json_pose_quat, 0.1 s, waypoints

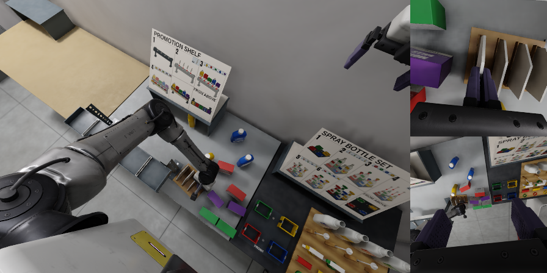R 629 -123 1519, 0 0 -100, 0 -100 0, 94. L 256 92 914, -33 5 -94, 13 99 0, 3. Base. Head 34 69. Camera 206 32 1799, 30 20 -93, 57 -82 0
{"right": {"position": [0.629, -0.123, 1.519], "rotation": [0.000, -1.000, 0.000, 0.000], "gripper": 0.094}, "left": {"position": [0.256, 0.092, 0.914], "rotation": [0.170, -0.065, -0.983, -0.013], "gripper": 0.003}, "base": [0.000, 0.000, 0.000], "head": [0.601, 1.200]}

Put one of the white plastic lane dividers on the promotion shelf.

{"right": {"position": [0.629, -0.123, 1.518]}, "left": {"position": [0.259, 0.100, 0.985], "rotation": [0.174, -0.065, -0.982, -0.011], "gripper": 0.000}, "head": [0.591, 1.190]}
